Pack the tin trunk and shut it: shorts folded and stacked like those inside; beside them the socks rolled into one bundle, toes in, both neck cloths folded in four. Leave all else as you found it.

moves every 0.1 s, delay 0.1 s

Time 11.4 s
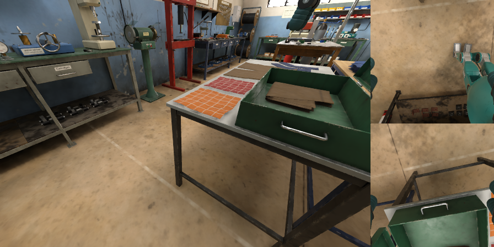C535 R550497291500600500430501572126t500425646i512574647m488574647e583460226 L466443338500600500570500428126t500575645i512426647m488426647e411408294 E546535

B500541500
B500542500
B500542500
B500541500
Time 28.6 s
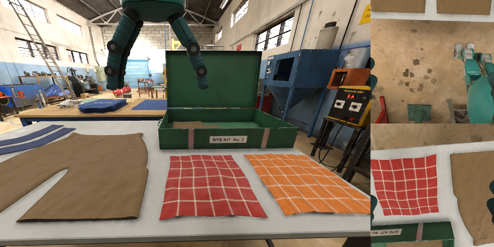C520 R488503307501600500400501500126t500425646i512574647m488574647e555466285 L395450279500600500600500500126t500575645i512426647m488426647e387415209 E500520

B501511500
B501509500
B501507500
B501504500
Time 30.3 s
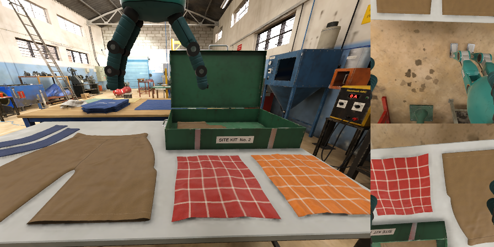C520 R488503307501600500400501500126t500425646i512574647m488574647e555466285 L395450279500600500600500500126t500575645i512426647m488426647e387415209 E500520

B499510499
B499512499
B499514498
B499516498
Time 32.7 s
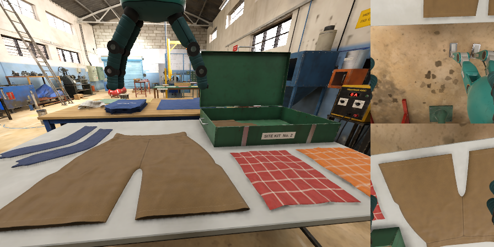C520 R488503307501600500400501500126t500425646i512574647m488574647e557466285 L395450279500600500600500500126t500575645i512426647m488426647e389415209 E500520

B497541495
B497541495
B497541495
B497541495
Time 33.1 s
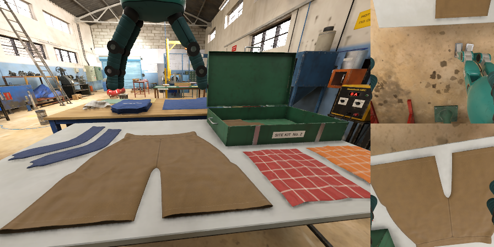C520 R488503307501600500400501500126t500425646i512574647m488574647e557466285 L395450279500600500600500500126t500575645i512426647m488426647e389415209 E500520

B497541495
B496541495
B496541494
B497540494
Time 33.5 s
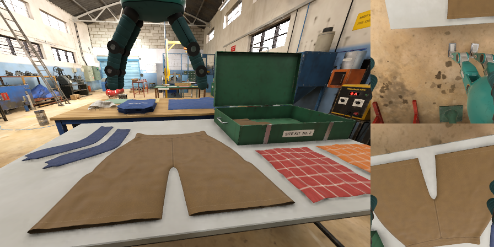C520 R488503307501600500400501500126t500425646i512574647m488574647e557466285 L395450279500600500600500500126t500575645i512426647m488426647e389415209 E500520

B497539495
B497539496
B497538495
B497538495
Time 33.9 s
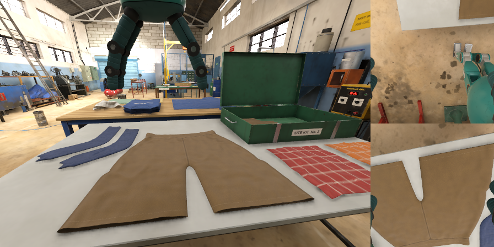C520 R488503307501600500400501500126t500425646i512574647m488574647e557466285 L395450279500600500600500500126t500575645i512426647m488426647e388415209 E500520

B497537495
B497536496
B497535496
B497534496
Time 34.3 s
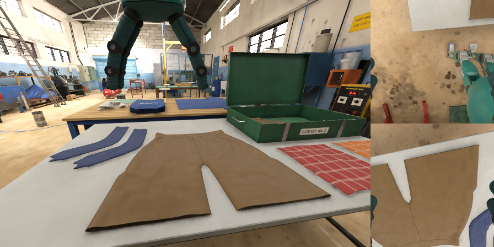C520 R488503307501600500400501500126t500425646i512574647m488574647e557466285 L395450279500600500600500500126t500575645i512426647m488426647e388415209 E500520

B498533496
B498531496
B498530496
B497528496
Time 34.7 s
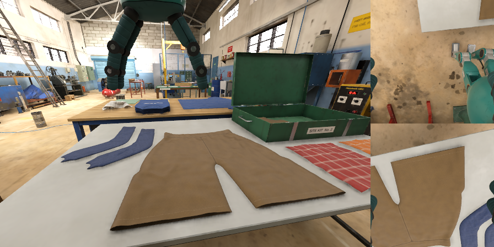C520 R488503307501600500400501500126t500425646i512574647m488574647e557466285 L395450279500600500600500500126t500575645i512426647m488426647e388415209 E500520

B497527496
B498525497
B498524497
B498523497
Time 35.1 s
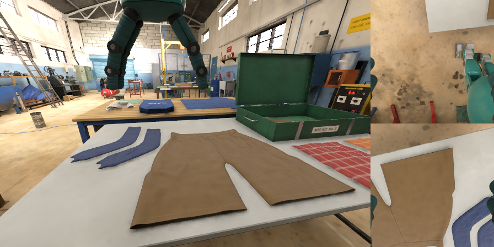C520 R488503307501600500400501500126t500425646i512574647m488574647e556466285 L395450279500600500600500500126t500575645i512426647m488426647e388415209 E500520

B499521498
B499518498
B499516498
B498515498
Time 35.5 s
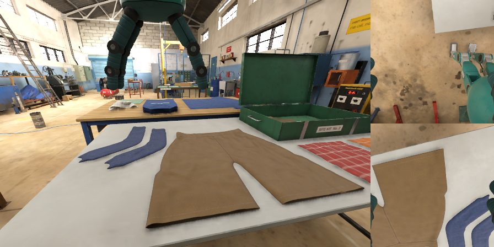C520 R488503307501600500400501500126t500425646i512574647m488574647e556466285 L395450279500600500600500500126t500575645i512426647m488426647e388415209 E500520

B499513498
B499511498
B499509499
B499507500
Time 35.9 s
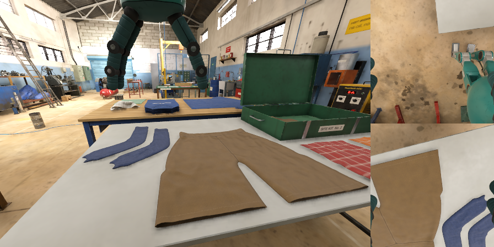C520 R488503307501600500400501500126t500425646i512574647m488574647e556466285 L395450279500600500600500500126t500575645i512426647m488426647e387415209 E500520

B500506500
hold
hold
hold
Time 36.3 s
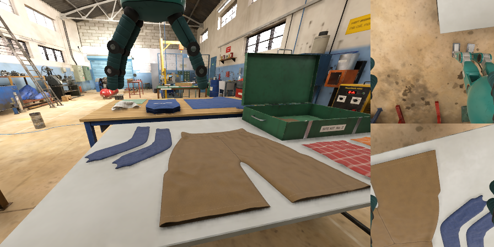C520 R488503307501600500400501500126t500425646i512574647m488574647e555466285 L395450279500600500600500500126t500575645i512426647m488426647e387415209 E500520

hold
hold
hold
hold
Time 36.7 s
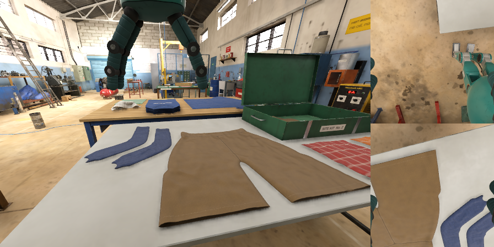C520 R488503307501600500400501500126t500425646i512574647m488574647e555466285 L395450279500600500600500500126t500575645i512426647m488426647e386415209 E500520

hold
hold
R500504500 L500503502
R500513501498500500500e499518508 L500511504498500500500e494511508
R500522502e499534516 L500520505e487525514
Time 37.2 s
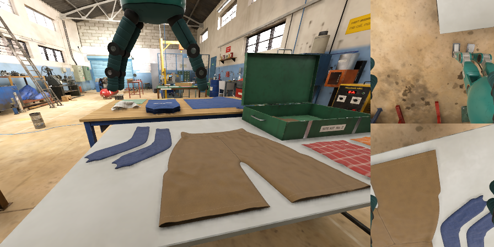C520 R488504307501600500400501500126t500425646i512574647m488574647e555467285 L395450280500600500600500500126t500575645i512426647m488426647e386415209 E500520

R500530502498500500500e499544521 L499528505498500500500e481539516
R500525501500500500500e499540518 L499526501e478545512
R500521499e499534515 L500523498500500500500e481543511
R500518499e499528513 L500520497e487538510
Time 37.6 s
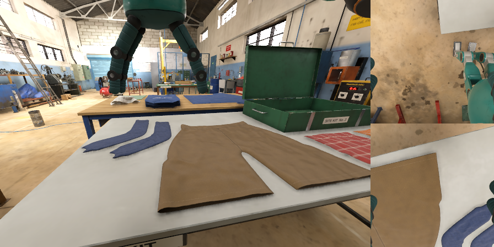C520 R488505308500600497400500500126t500425646i512574647m488574647e555471292 L395450282500600497600500500126t500575645i512426647m488426647e379417215 E500520

R500518499e500524512 L500519497e492533507
R500518500501500500500e500521511 L500518498500500500500e497527503
R500517500e501518510 L500517498e500523499
R500517499e500518509 L500517497501500500500e501521498
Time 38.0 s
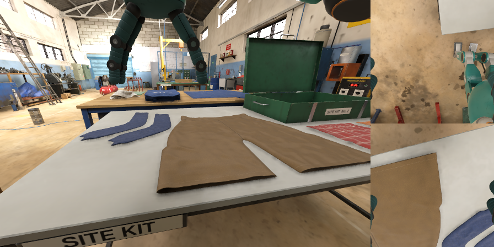C520 R488501309500600498400500500126t500425646i512574647m488574647e555470299 L395446283499600498600501500126t500575645i512426647m488426647e375420220 E500520

R500516499501500500500e500518507 L500517497e501521497
R500515500e500517506 L500517498501500500500e502519497
R500513499e499516506 L500514498e503518497
R500507499501500500500e498511505 L500508498501500500500e504513498
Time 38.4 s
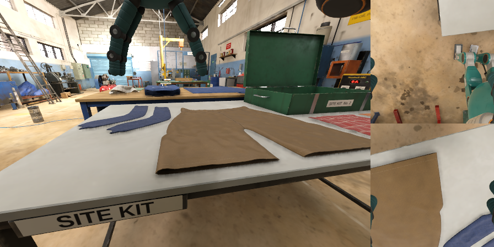C520 R488497310500600499400500500126t500425646i512574647m488574647e555468303 L395444283499600499600501500126t500575645i512426647m488426647e375419221 E500520

L500502498
R500499500 L500499499
L500500500
hold
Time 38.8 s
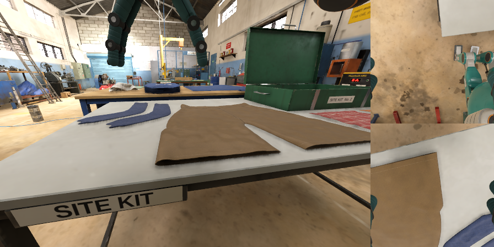C520 R488494310500600500400500500126t500425646i512574647m488574647e555467305 L395440283499600500600501500126t500575645i512426647m488426647e376418220 E500520

hold
B502499501
B510494506
B521486514
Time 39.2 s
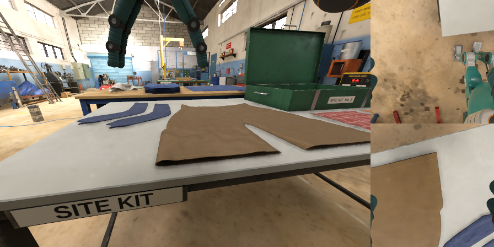C520 R488494310500600500400500500126t500425646i512574647m488574647e555467305 L395441283499600500600501500126t500575645i512426647m488426647e376418220 E500520

B533478522
B542473528
B546471530
B546471530
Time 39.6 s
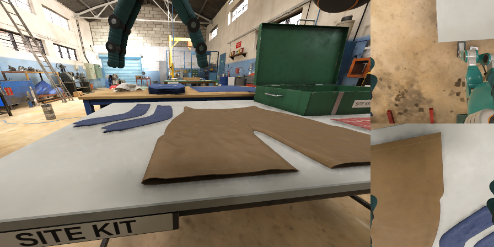C520 R488494310500600500400500500126t500425646i512574647m488574647e554467302 L395441283499600500600501500126t500575645i512426647m488426647e375419219 E500520

B541474527
B532480522
B521487514
hold
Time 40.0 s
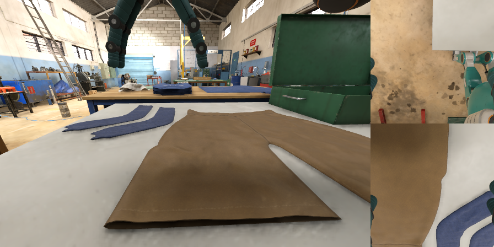C521 R488494311500600500400500500126t500425646i512574647m488574647e554467303 L395441283499600500600501500126t500575645i512426647m488426647e375418219 E500520

hold
hold
hold
hold
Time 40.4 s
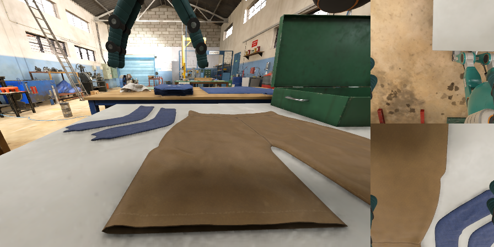C520 R487494310500600500400500500126t500425646i512574647m488574647e555467305 L395441283499600500600501500126t500575645i512426647m488426647e377418221 E500520

hold
hold
hold
R502500503501503501500t500501500i500499500m500499500
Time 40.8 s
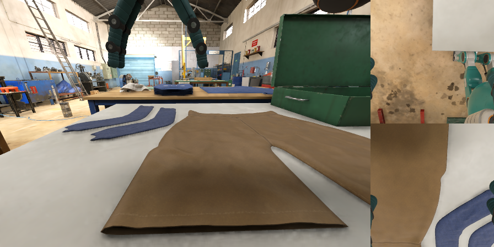C520 R488494310500600500400500500126t500425646i512574647m488574647e555467305 L395441283499600500600501500126t500575645i512426647m488426647e376418220 E500520

R505501508501507501500t500502500e510494500
R509502512502512502500t500505502i500496501m500496501e516489500
R510502514502515502500t500503500i500497500m500497500e520487499
R511502515502516503500t500506502i500495502m500495502e519487499
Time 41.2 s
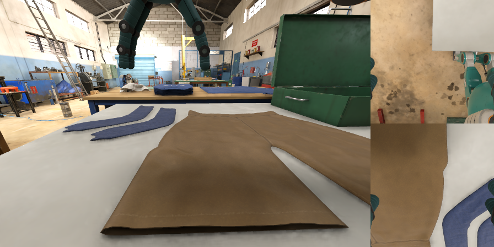C520 R490495314498600503401498513126t500428646i512571647m488571647e559465305 L395441283499600500600501500126t500575645i512426647m488426647e376418220 E500520

R511501516503517503500t500500499i500499499m500499499e519486498
R511502516503517503500t500503501i500497501m500497501e519486497
R511501516503516503500t500511503i500491502m500491502e516487497
R511502515502516503500t500501500i500501500m500501500e515493497
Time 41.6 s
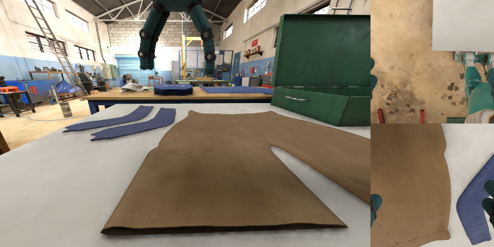C520 R495496321495600508407493537119t500432647i512567648m488567648e567459304 L395441283499600500600501500126t500575645i512426647m488426647e376418220 E500520

R511502516502516503500t500507501i500495501m500495501e512499498
R511502516503517502500t500496497i500503498m500503498
R512503516502517502500t500499497i500500498m500500498
R511501516503516503500t500498498i500500498m500500498
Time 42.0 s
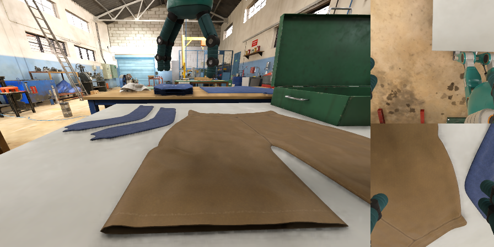C520 R499496328494599512419488558111t500436647i512564648m488564648e573457303 L395441283499600500600501500126t500575645i512426647m488426647e376418220 E500520

R511502516503516503500t500502499i500498499m500498499
R511502515503516503500t500502500i500499500m500499500
R511502516502517502500t500511501i500493501m500493501
R511502516502517502500t500501500i500498500m500498500
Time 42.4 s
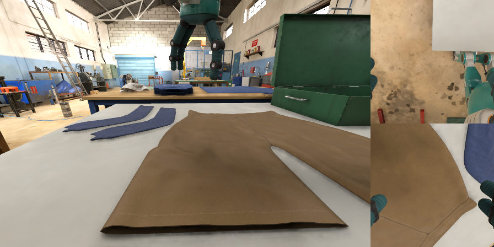C520 R504497335493598518437482575109t500437646i512563647m488563647e577458303 L395441283499600500600501500126t500575645i512426647m488426647e376418220 E500520

R511503515503516503500t500509501i500492501m500492501
R511502515503516503500t500498499i500499499m500499499
R511502516503516502500t500502500i500497500m500497500
R510502516503516502500t500512501i500489501m500489501
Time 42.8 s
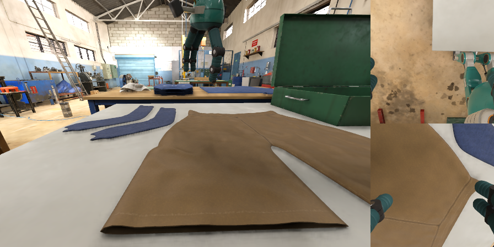C520 R509498342495597523458477588097t500443646i512557647m488557647e579459302 L395441283499600500600501500126t500575645i512426647m488426647e376418220 E500520

R509503515503516503500t500501500i500501500m500501500
R508503515503517503500t500505500i500495500m500495500
R508503515502517502500t500496499i500501499m500501499e499497500
R506504513502516502500t500500499i500498499m500498499
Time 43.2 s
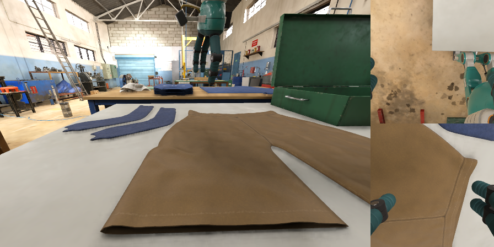C520 R513499349497596528482472594088t500448647i512553647m488553647e580460302 L395441283499600500600501500126t500575645i512426647m488426647e376418220 E500520

R505503514503516503500t500510500i500492500m500492500
R505505514503516505500t500502500i500499500m500499500
R505505513502515506500t500506500i500495500m500495500
R505505513502515507500t500496499i500502499m500502499
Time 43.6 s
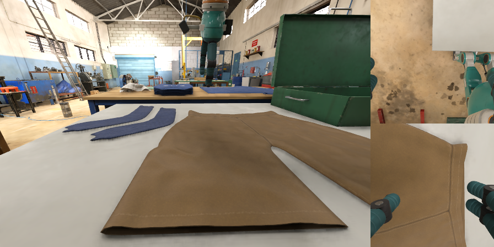C520 R516501355499595532507468595080t500452646i512549647m488549647e580461302 L395441283499600500600501500126t500575645i512426647m488426647e376418220 E500520

R503505513502515507500t500496499i500501499m500501499
R502505512502515507500t500497500i500501500m500501500
R501506511502515507500t500501500i500499500m500499500
R501506512502515507500t500505500i500496500m500496500
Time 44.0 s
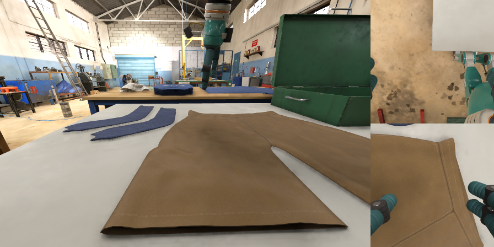C520 R517503360497594535531468590083t500449646i512549646m488549646e581463302 L395441283499600500600501500126t500575645i512426647m488426647e376418220 E500520

R500506512502515507500t500503500i500497500m500497500
R500507512503515507500t500505500i500496500m500496500
R500507511502515507500t500501500i500498500m500498500
R500506511502515507500t500502500i500496500m500496500
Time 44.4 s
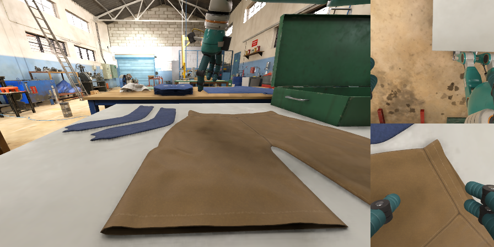C520 R517506366495592539554470579074t500454646i512545646m488545646e580467302 L395441283499600500600501500126t500575645i512426647m488426647e376418220 E500520

R499506511502515507500t500508500i500492500m500492500
R500507511502515507500t500500499i500498500m500498500
R500507511502515507500t500506499i500494500m500494500e498504500
R500506511503515507500t500499500i500502500m500502500e497503501
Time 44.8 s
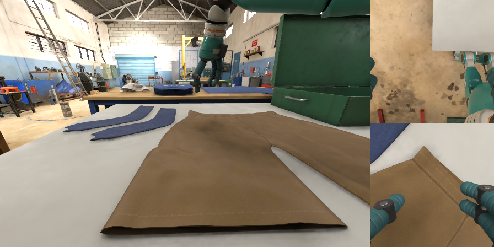C520 R517509371495591542573475564066t500458645i512540646m488540646e579470302 L395441283499600500600501500126t500575645i512426647m488426647e376418220 E500520

R499506511503515507500t500501500i500499500m500499500e496505501
R499507511502515507500i500501500m500501500
R499507512502515507500t500501500i500499500m500499500
R500507511502515507500t500504500i500497500m500497500
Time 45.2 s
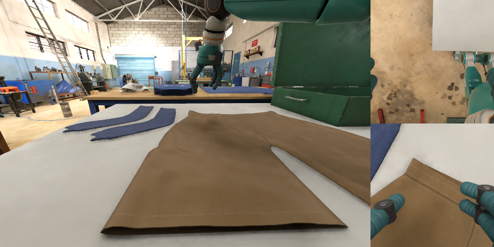C520 R516512376496589546588481544064t500459645i512540647m488540647e577472302 L395441283499600500600501500126t500575645i512426647m488426647e376419220 E500520

R500507511502515507500t500502500i500498500m500498500
R499506511502516507500t500505500i500496500m500496500
R499507511502515507500t500502500i500498500m500498500
R499507511502515507500t500505500i500497500m500497500
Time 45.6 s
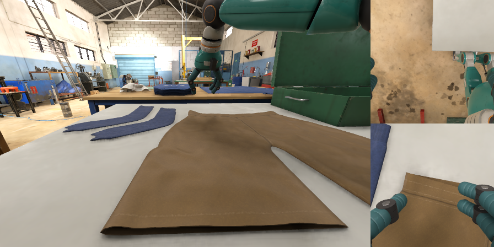C520 R516514380497587550597490522058t500462645i512537647m488537647e574475303 L395441283499600500600501500126t500575645i512426647m488426647e376419220 E500520

R500507511502515507500t500501500i500499500m500499500
R499505509502512506500
R500504507502509504500t500499500
Rt500499500
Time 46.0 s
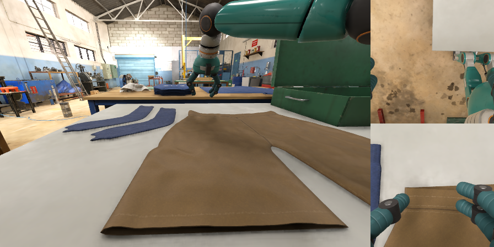C520 R516517385499585552600499503055t500464645i512536647m488536647e570478303 L395441283499600500600501500126t500575645i512426647m488426647e376418220 E500520

hold
R500500500500500500500
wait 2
L500502501
L498506502500498499500
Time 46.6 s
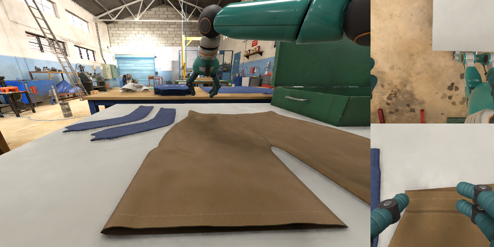C520 R516517385500585553600500500055t500464645i512536647m488536647e570478303 L395441283499600500600501500126t500575645i512426647m488426647e376419220 E500520

L497512504499496498500
L497518506499495498500e490513507
L497525509498494497500e487519511
Re501496500 L499531512497494497500e485523513
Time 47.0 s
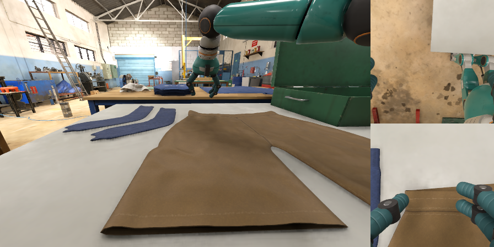C520 R516517385500585553600500501055t500464645i512536647m488536647e570478303 L394446285501600499600499505126t500575645i512426647m488426647e374422222 E500520

L502537514497493497500e485526517
L507541516497492497500e485529520
L514545517496493497500e486533525
L522547518496494497500
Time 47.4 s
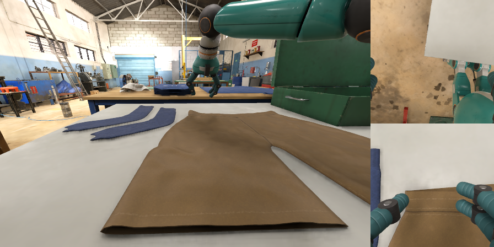C520 R516517385500585553600500500055t500464645i512536647m488536647e570477303 L395461290507600495599494515126t500575645i512426647m488426647e367433229 E500520

L530549519496495498500e493535535
R500500500 L538548518497496499500e497535538
L547545516497498500500e503532542
L554544511e509529544
